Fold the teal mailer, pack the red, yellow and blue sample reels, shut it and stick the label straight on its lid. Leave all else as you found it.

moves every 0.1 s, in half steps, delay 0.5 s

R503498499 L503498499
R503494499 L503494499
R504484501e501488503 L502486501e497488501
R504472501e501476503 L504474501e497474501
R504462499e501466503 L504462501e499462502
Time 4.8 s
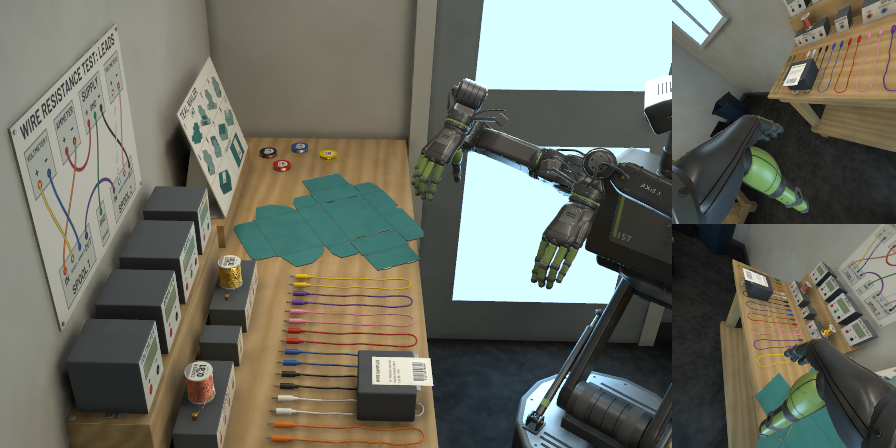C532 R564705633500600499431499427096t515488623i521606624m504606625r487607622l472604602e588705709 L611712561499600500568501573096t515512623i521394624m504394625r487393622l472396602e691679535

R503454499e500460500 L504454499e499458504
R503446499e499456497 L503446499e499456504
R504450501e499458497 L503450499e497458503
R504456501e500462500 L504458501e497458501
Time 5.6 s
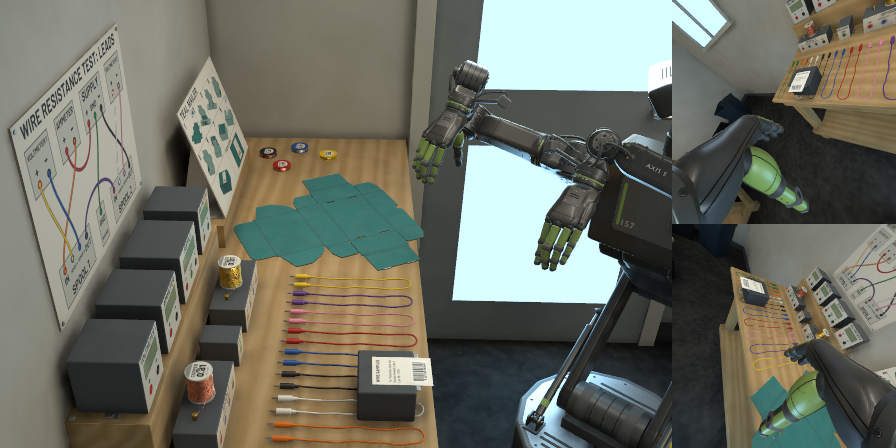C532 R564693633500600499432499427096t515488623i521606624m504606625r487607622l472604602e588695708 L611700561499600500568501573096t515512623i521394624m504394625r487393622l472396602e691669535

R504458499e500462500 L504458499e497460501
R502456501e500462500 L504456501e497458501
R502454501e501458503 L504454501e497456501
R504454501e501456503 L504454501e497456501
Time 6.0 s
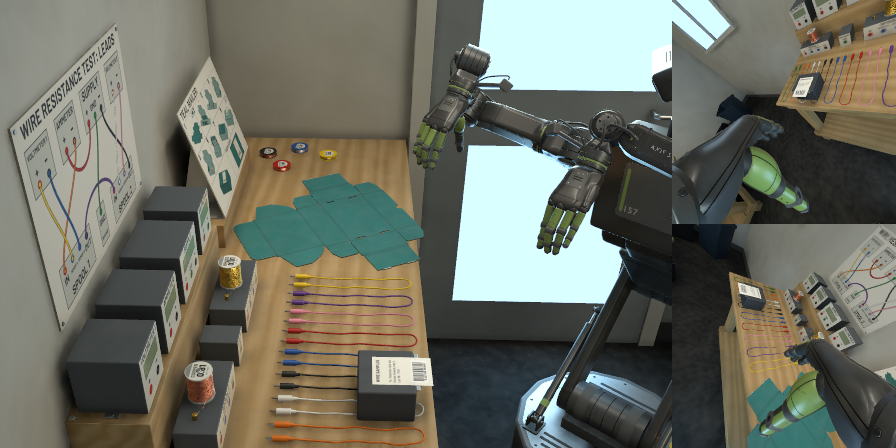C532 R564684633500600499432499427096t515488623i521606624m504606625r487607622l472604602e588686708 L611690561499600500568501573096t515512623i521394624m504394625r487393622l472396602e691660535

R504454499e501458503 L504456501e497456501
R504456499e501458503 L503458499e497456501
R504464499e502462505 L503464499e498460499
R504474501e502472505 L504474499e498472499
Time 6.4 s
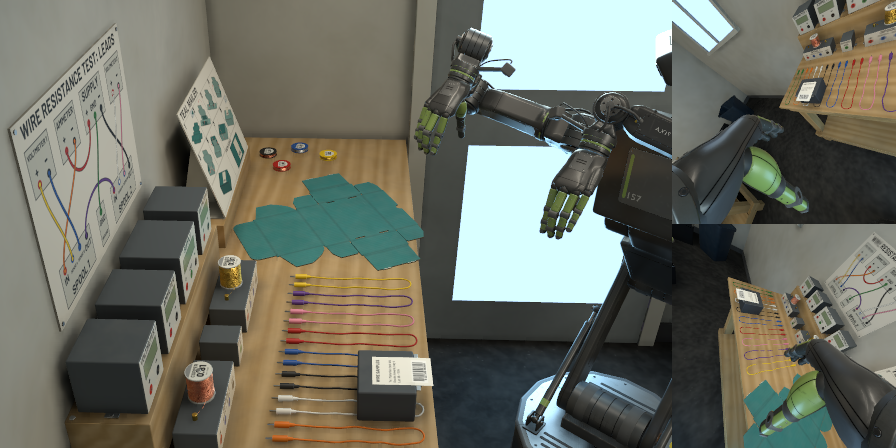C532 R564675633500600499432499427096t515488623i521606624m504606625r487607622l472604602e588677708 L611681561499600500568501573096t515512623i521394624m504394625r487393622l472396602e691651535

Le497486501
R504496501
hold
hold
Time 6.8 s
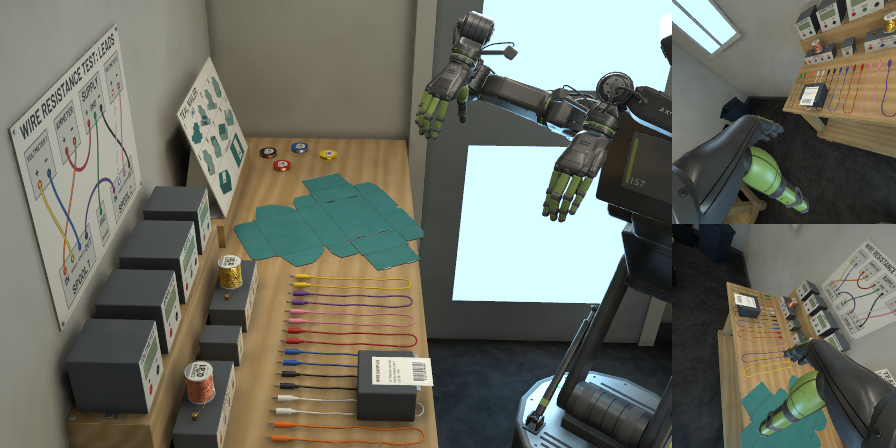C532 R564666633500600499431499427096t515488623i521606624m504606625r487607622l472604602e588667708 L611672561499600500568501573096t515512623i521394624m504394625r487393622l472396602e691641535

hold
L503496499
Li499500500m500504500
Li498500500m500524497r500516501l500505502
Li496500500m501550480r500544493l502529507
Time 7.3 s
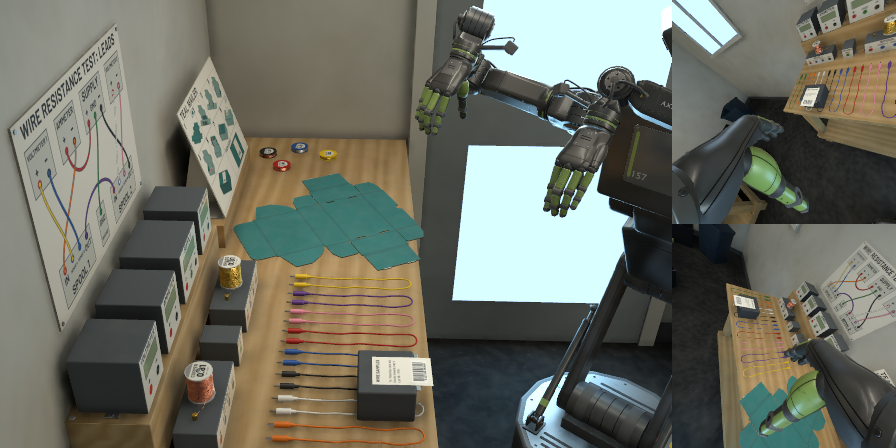C532 R564664633500600499431499427096t515488623i521606624m504606625r487607622l472604602e589664709 L611670561499600500568501573096t515512623i521394624m504394625r487393622l472396602e691637535

Li495500500m502554456r502562465l506558491
Lm502533457r503547448l507558463
Lm501512475r502518458l505531455
Lm500503493r501503482l501507468
Lm500501495l500500490
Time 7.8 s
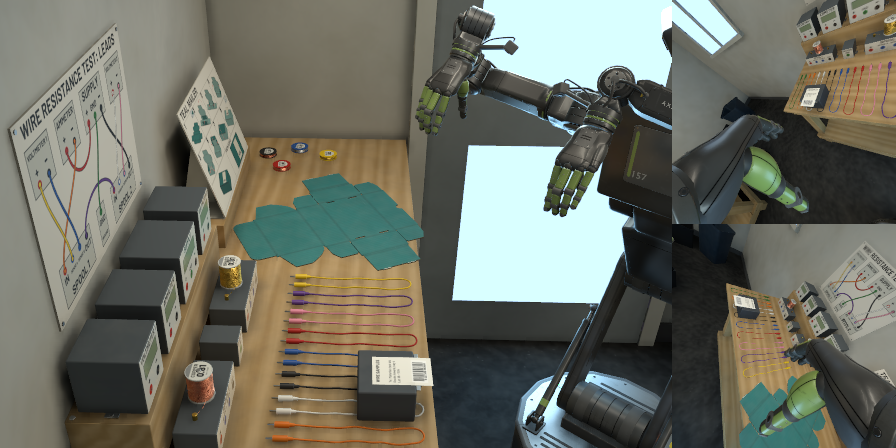C532 R564664633500600499431499427096t515488623i521606624m504606625r487607622l472604602e589663709 L611670560499600500568501573096t515512623i520394624m504402625r488397622l472397603e691637535

Lr500500498l501500498
Ri499500500m500496500 Lr500500498l501500498
Ri497500500m500476497r500484501l500495502 Lr500500498
Ri496500500m501450480r500456492l502471507 Lr500500498l500500498
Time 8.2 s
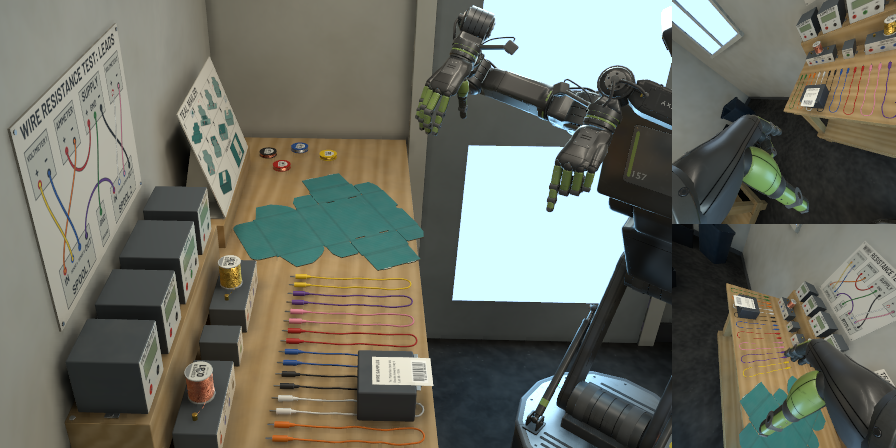C532 R564664633500600499431499427096t515488623i521606624m504606625r487607622l472604602e589663709 L611670561499600500568501573072t515512623i515396624m506455579r490460574l479462573e691637535

Ri495500500m502446456r502438465l506442491 Lr500500498
Rm502467457r503453448l507442463 Lr500500498l500499499
Rm501488474r502480458l505469455
Rr501497481l501493468
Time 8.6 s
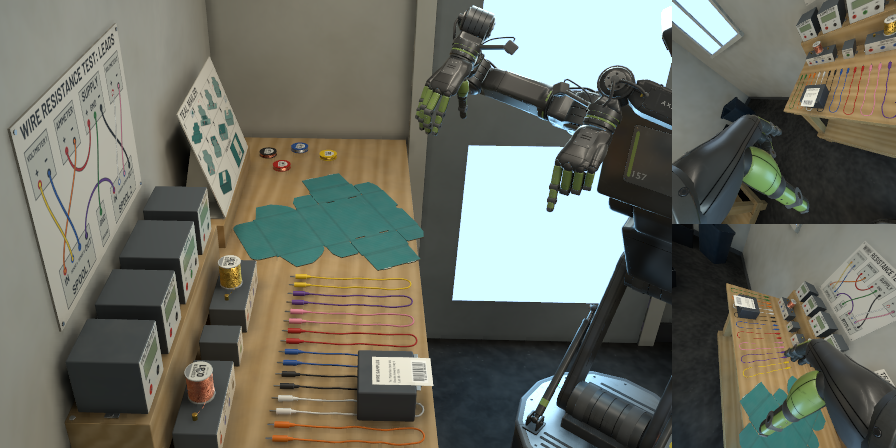C532 R564664633500600499431499427096t515488623i521606624m504605625r487607622l472604602e589663709 L611670561499600500568501573071t515512623i515396624m506456575r490460569l479462562e691637535

Rm500499495l500500490
Rr500500498l501500498
Rr500500498l501500498
R499508496500494500500t500509502i500485502r500501497l500501497 L498512506500504500500t500491501i500509501
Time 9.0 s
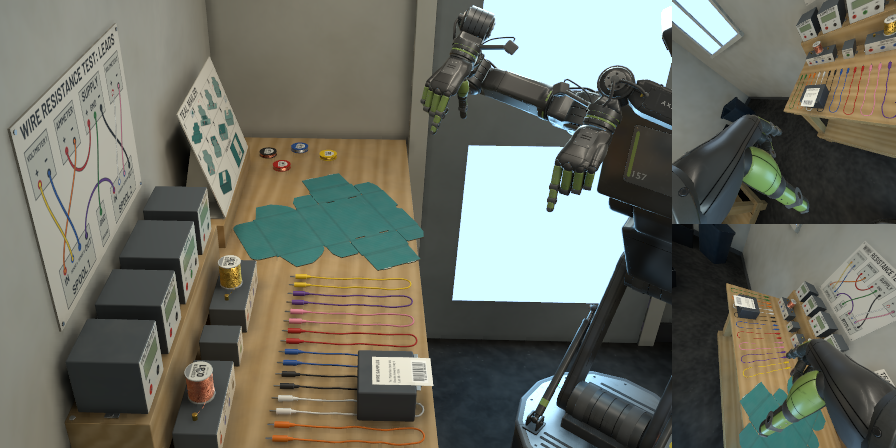C532 R564664633500600499431499427073t515488623i516605624m506546585r489542589l478545593e589663709 L611670561499600500568501573071t515512623i515396624m506456575r490460567l479461560e691637535

R488534485497480501500t500512501i500483498 L486550516500512500500t500488501i500512501
R478558477496470501500t500513501i500485496 L474584525500518500500t500487501i500511500
R473568475496466501500t500510497i501487484 L468596529500520500500t500490497i500505498
R475568476497464501500t500510492i501490485 L467594526500522500500t500489490i500508488
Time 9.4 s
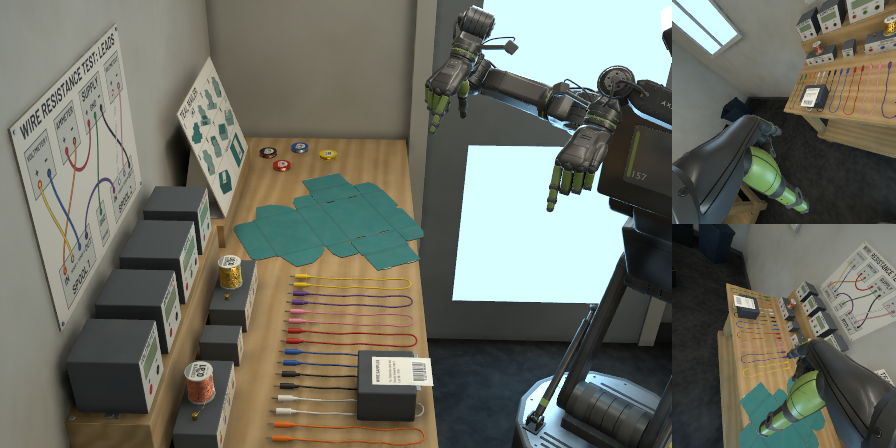C532 R564664633500600499431499427072t515488623i515605624m506544575r490539569l479538563e589663709 L611670561499600500568501573071t515512623i515396624m506456575r490460566l479461559e691637535

R477568475496464501500t500512484i500497493 L469596527500522500500t501487483i501511482e471550503
R477566475496464501500t500510485i500499496 L472592526501522503500i501509485e473548505
R477564475495464502500t500504491i500499498 L471592528501522503500t500496492i500502493e475554506
R475566474495464502500t499500500i500499500 L471596528500522500500t499497499i499501501e470558513
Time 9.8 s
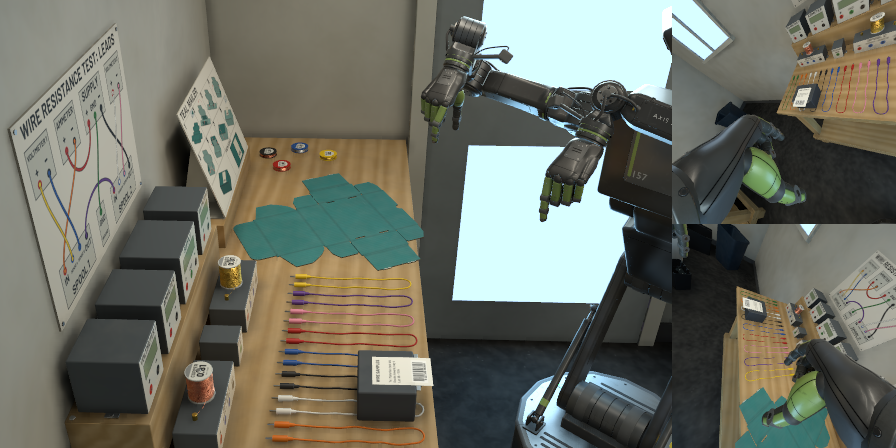C532 R561671630500600498442498419051t515499625i515588622m506544574r490540566l479539560e589666710 L608680564500600500574500568053t515501624i515409626m506456575r490460566l479461559e687643534

R475566476496466501500t500504499i500495498m500500498r500500498l500500499 L469594527500520500500t500499499i500501499e474556514
R475566476496466501500t500501499i500500499m500499500r500500499l501500500 L469592527501520503500t500497500i501503499m500500499r500500499e476566515
R475568474497464503500t501501498m500500501l501500500 L471592528501522503500t500494499i501506498m500500497r500500497l500500498e476594515
R475566474497464503500m500500501r500500501l500500501e487504476 L477578524500518500500t500501500i500499500m500501500r500499500l500501500e483596517
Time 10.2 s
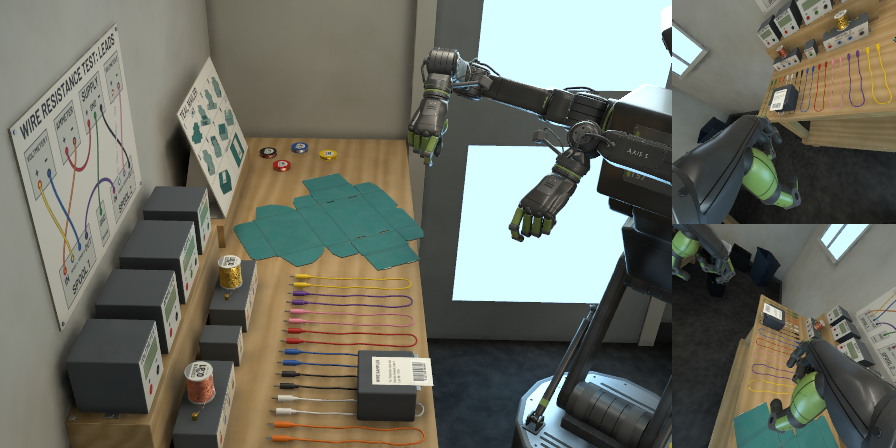C532 R555686624501600496466497406032t516514610i516579610m506544574r490540566l479539560e590669711 L600701569500600500584500555031t517485609i516422609m506456574r490460566l479461559e681654534

R477564475496466501500e474498453 L490540511m500500501r500500501l500500501e491556514
R475564474496464501500 L499508502499502502500
R475566474497464503500
R477566475497464503500
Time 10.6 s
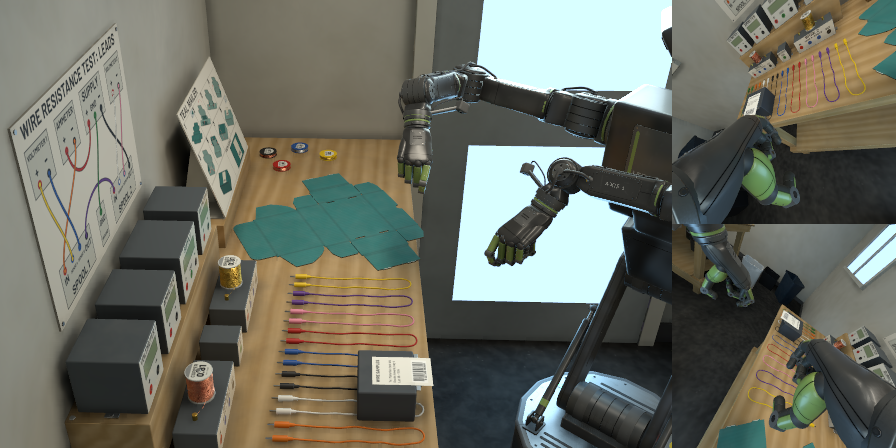C532 R548702618502600494492494400027t515517608i516575607m506544573r490540565l479539559e587670707 L592723576500600500591500540028t516483607i516423608m506456574r490460566l479461559e675667537

R475566474497464501500
R478554479497470501500
R491528488
R501504498499496502500
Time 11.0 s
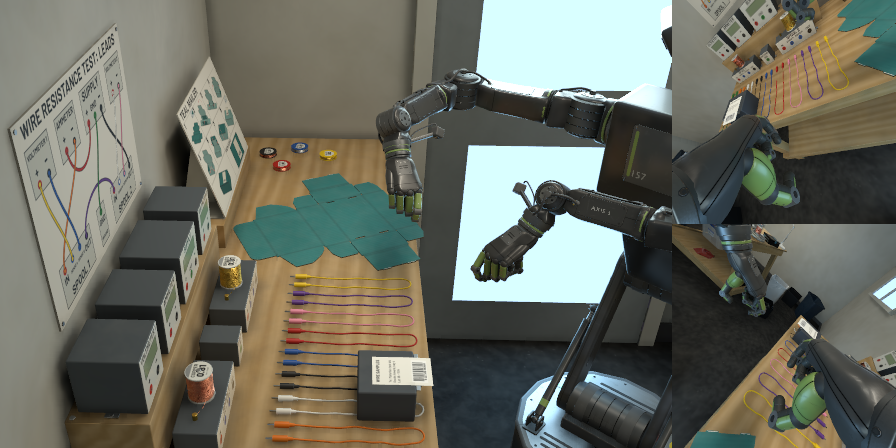C532 R542717612503600492519491402029t516517607i516578607m506544574r490540566l479539560e581671697 L588733579500600500595500533029t516483607i516423608m506456574r490460566l479461560e673680539

hold
hold
hold
hold
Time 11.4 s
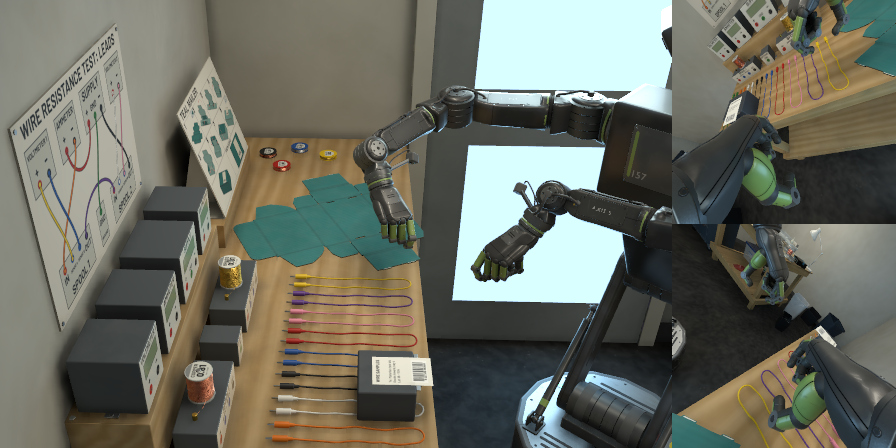C532 R537731607505599490544489411029t516517607i516578607m506544574r490540566l479539560e576676680 L588733579500600500595500533029t516484607i516423608m506456574r490460566l479461560e674680539

R505496498 L503498499
L504496499
hold
hold
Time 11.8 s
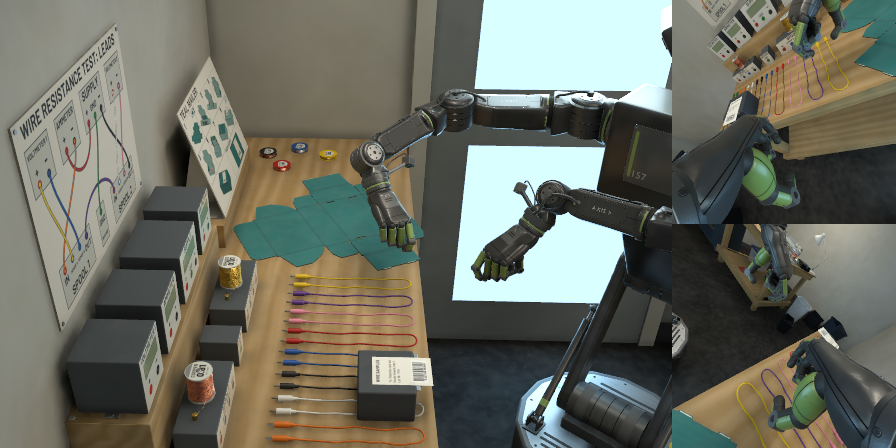C532 R536732607505599490545489412029t516517607i516578607m506544574r490540566l479539560e576677680 L589733579500600500595500533029t516484607i516423608m506456574r490460566l479461560e674680539

hold
B501499499
B503493494
B507484486
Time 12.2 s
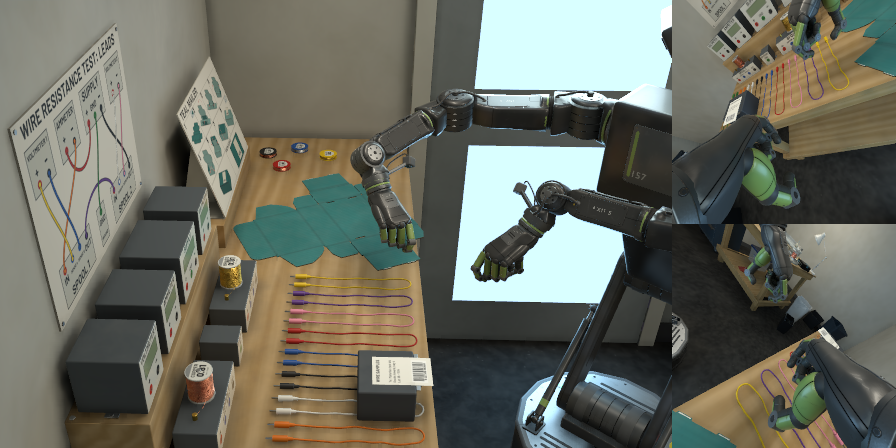C532 R536732606505599490545489411029t516517607i516578607m506544574r490540566l479539560e576676679 L589733579500600500595500533029t516484607i516423608m506456574r490460566l479461560e674680539

R499500504 B511475477
R496502505 B514466470
B517459464
B520453459
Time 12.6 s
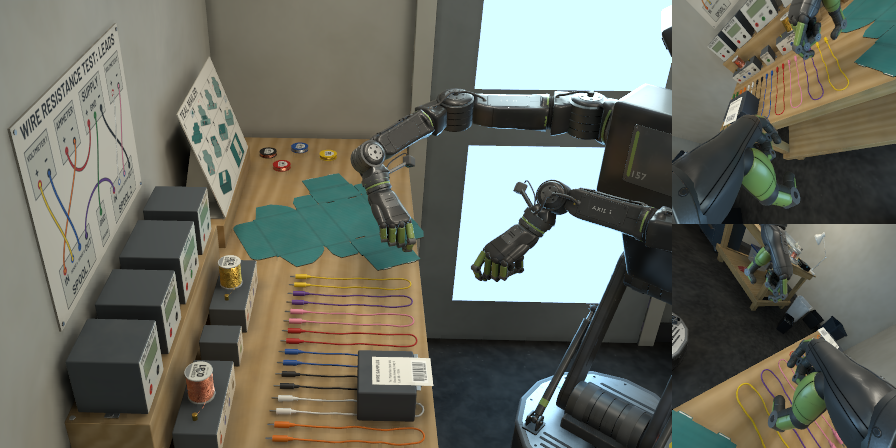C532 R536732607505599490545489411029t516517607i516578607m506544574r490540566l479539560e576676680 L588733579500600500595500532029t516484607i516423608m506456574r490460566l479461560e673680539

B521449454
B522446452
B522446452
B521447453
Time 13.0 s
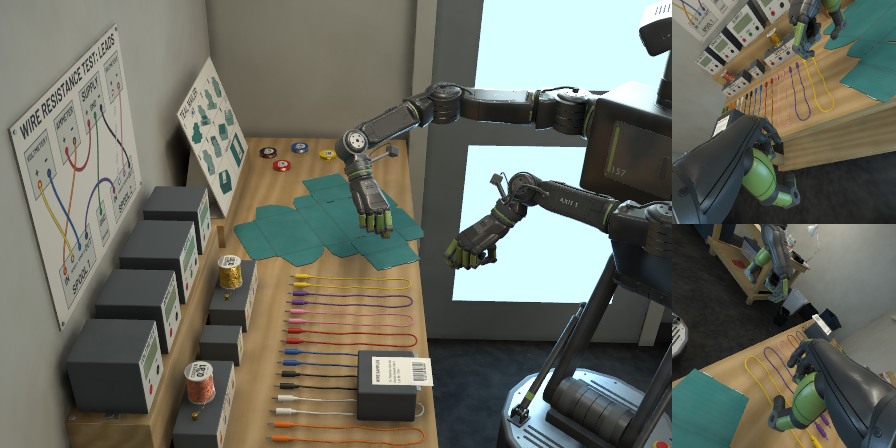C532 R522732624504599490538489408029t516517607i516578607m506544574r490540566l479539560e568677691 L572733592500600500597500525029t516484607i516423608m506456574r490460566l479461560e657680545

B520449455
B519454459
B517460464
B514467471
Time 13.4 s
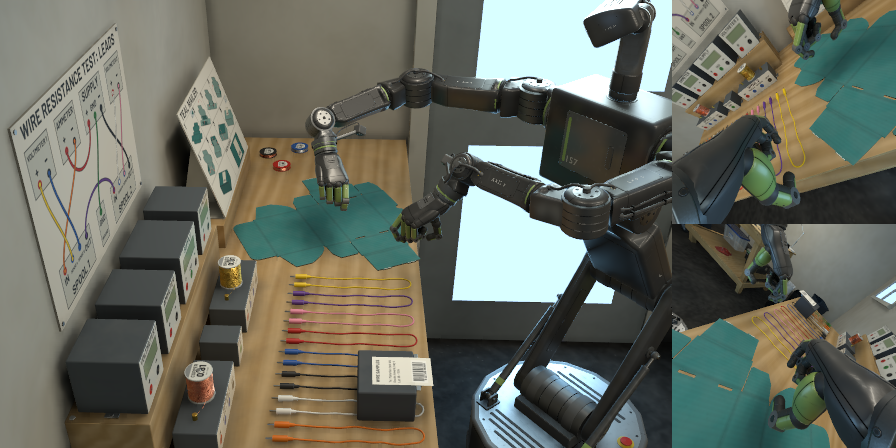C532 R500732658503599489525489404029t516517607i516578607m506544574r490540566l479539560e555677717 L544733620500600500599500512029t516484607i516423608m506456574r490460566l479461560e623680560

B511476479
B507485487
B503494494
hold
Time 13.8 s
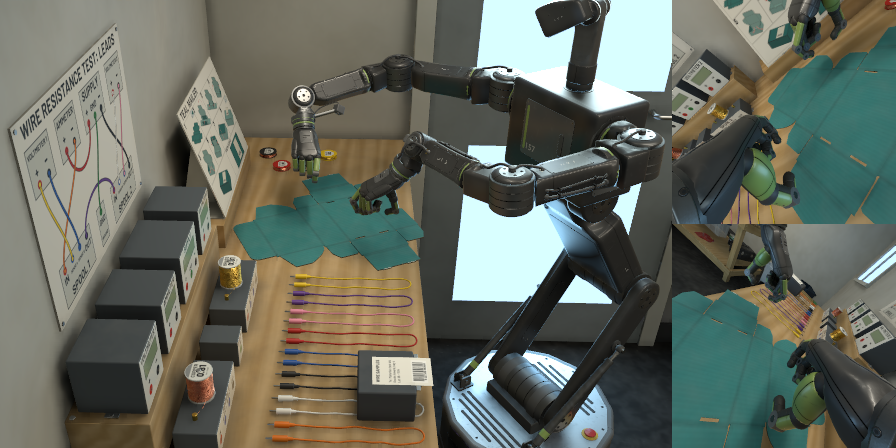C532 R483732694501599489512489401029t516517607i516578607m506544574r490540566l479539560e546676746 L523733650500600500600500498029t516484607i516423608m506456574r490460566l479461560e592680580

hold
hold
hold
hold
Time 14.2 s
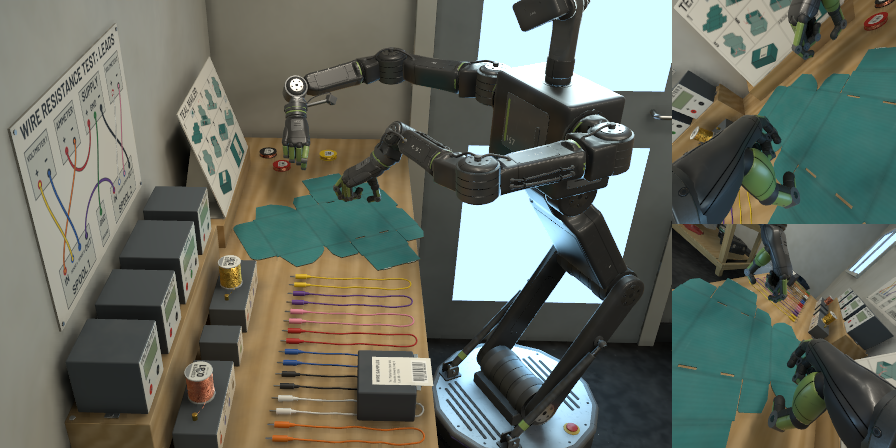C532 R477732709501599489506489401029t516517607i516578607m506544574r490540566l479539560e543676761 L514733663500600500600500493029t516484607i516423608m506456574r490460566l479461560e577680591

hold
hold
hold
hold
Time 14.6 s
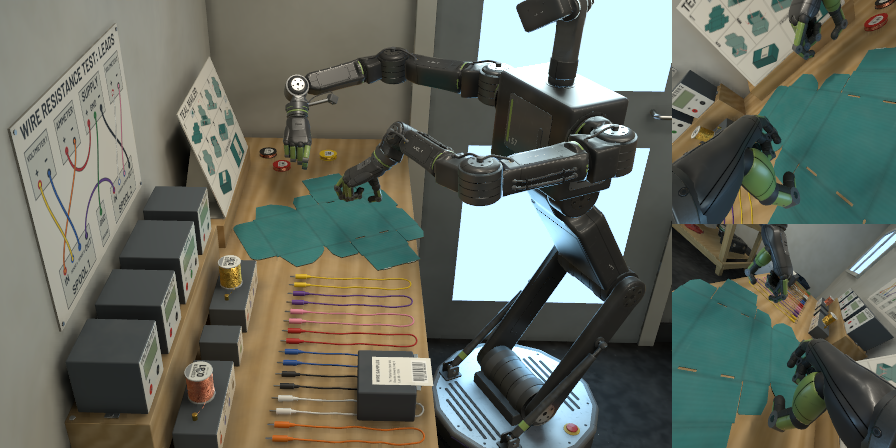C532 R478732708500599489507489401029t516517607i516578607m506544574r490540566l479539560e543676761 L515733662500600500600500493029t516484607i516423608m506456574r490460566l479461560e577680592

R498530506 L494522504500502500500
R493566513 L483548511500504500500e500554523
R493580514 L478558513500504500500
R493576514 L481558512500504500500
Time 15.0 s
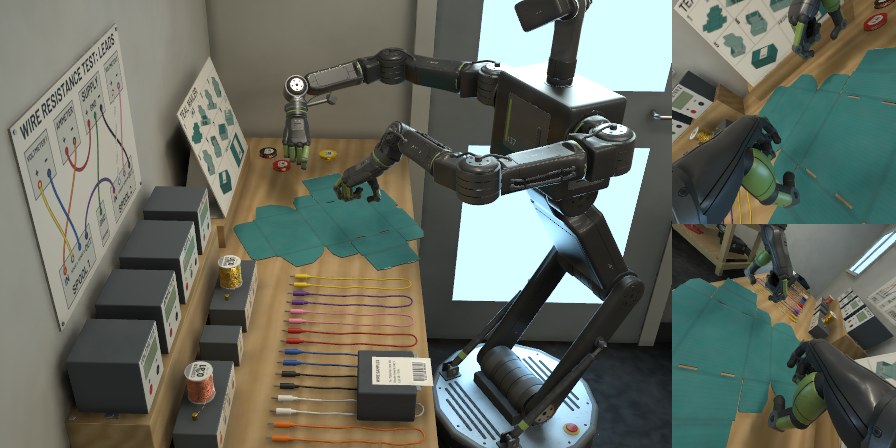C532 R478732709501599489506489401029t516517607i516578607m506544574r490540566l479539560e543676761 L514733663500600500600500493029t516484607i516423608m506456574r490460566l479461560e577680592

R498570506 L491556507499504502500
R504562501 L500556500e510552514
R504536499 L505554498e512554513
R505510498502500501500 L505546498e509536512
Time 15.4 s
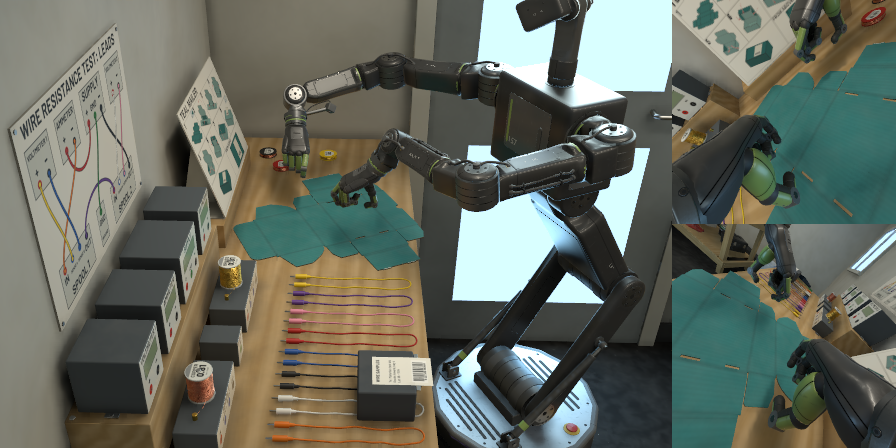C532 R476741711501599489506489401029t516517607i516578607m506544574r490540566l479539560e542680759 L512740664501600500600499491029t516484607i516422608m506456574r490460566l479461560e577685595

L503526499
hold
R502494501
hold
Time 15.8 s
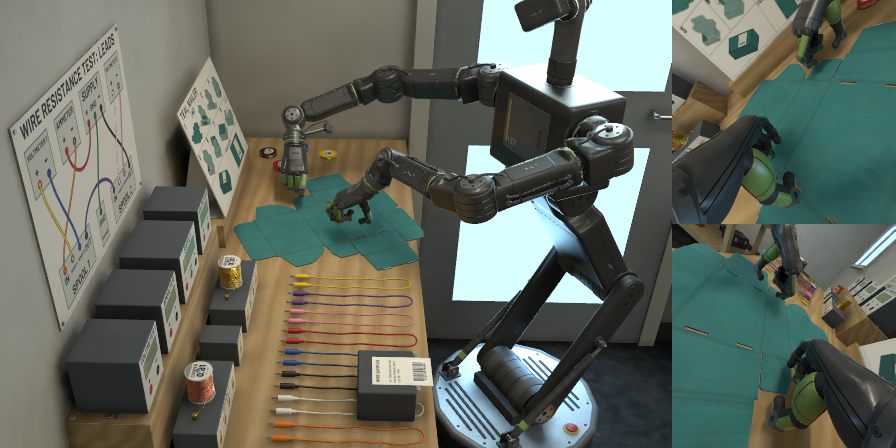C532 R475757712501599489506489401029t516517607i516578607m506544574r490540566l479539560e540688754 L509753666500600500599500489029t516484607i516422608m506456574r490460566l479461560e578695599

hold
hold
hold
R505496498 L504496499
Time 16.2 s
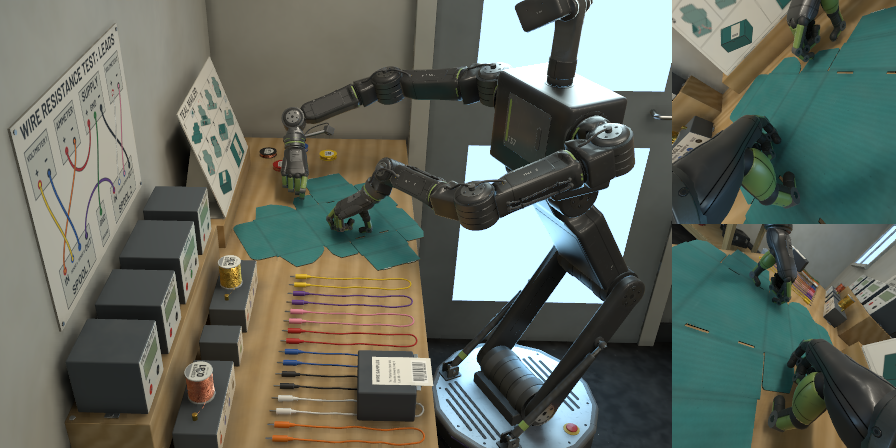C532 R475757712501599490506490401029t516517607i516578607m506544574r490540566l479539560e540689753 L509758666500600500599500489029t516484607i516422608m506456574r490460566l479461560e579700600

hold
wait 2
L503508499
L503524499
L503530499
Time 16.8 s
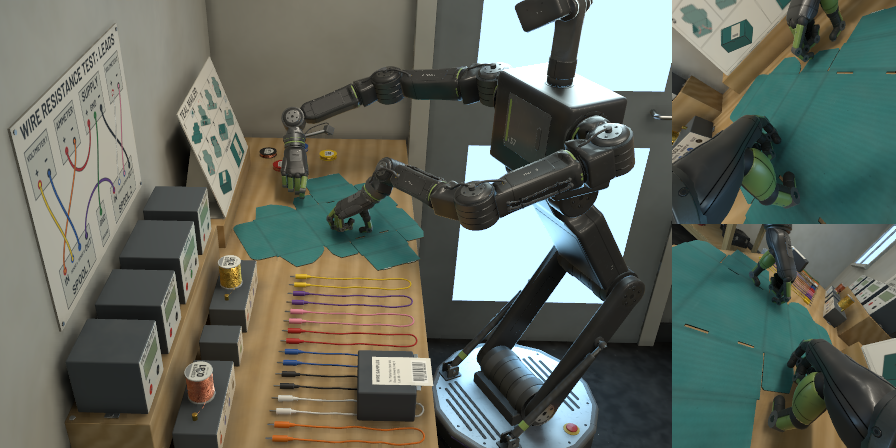C532 R475757712501599490506490401029t516517607i516578607m506544574r490540566l479539560e540688753 L509758666500600500599500489029t516484607i516422608m506456574r490460566l479461560e579699600

L505528498
L503530497
Lt500501500
R498500499 L503530497
Lt501501500
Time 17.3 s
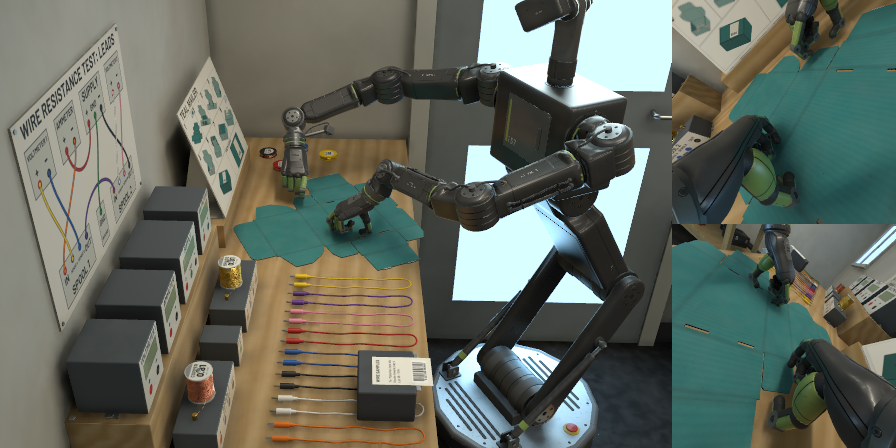C532 R475757712501599490506490401029t516517607i516578607m506544574r490540566l479539560e540688753 L509759666500600500599500489029t516484607i516423607m506456574r490460566l479461560e579700600

hold
hold
R499502497 L503530497i500501502
R498506499 Lt502501501
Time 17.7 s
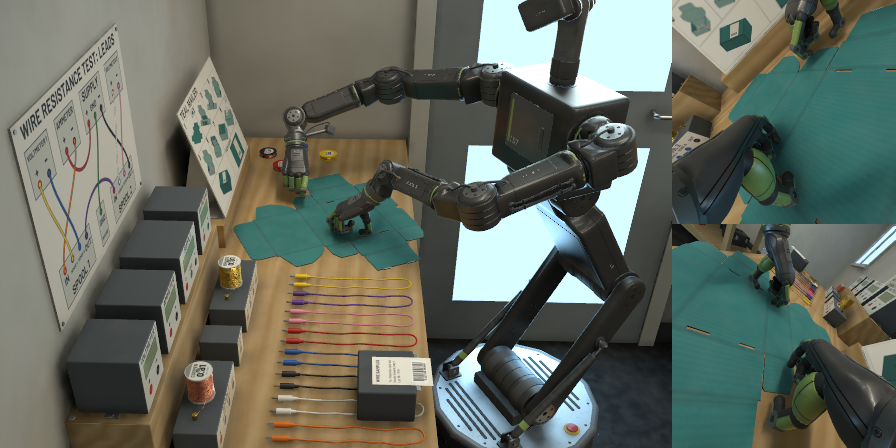C532 R476757712501599490506490401029t516517607i516578607m506544574r490540566l479539560e539689753 L509760666500600500599500489029t515483607i516422607m506456574r490460566l479461560e579701601

R498508499
R498510499 Lt502501501
R501512498
R500512500 Lt503501500i500500502
R498510499
R498508499
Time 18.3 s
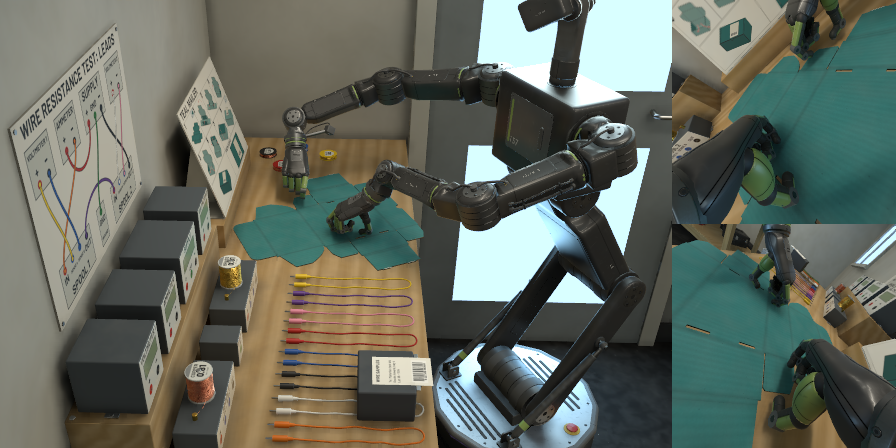C532 R476757712501599490506490401029t516517607i516578607m506544574r490540566l479539560e539689752 L509760666500600500599500489029t515483606i516423607m506456574r490460566l479461560e579701601

R500500500
hold
hold
hold
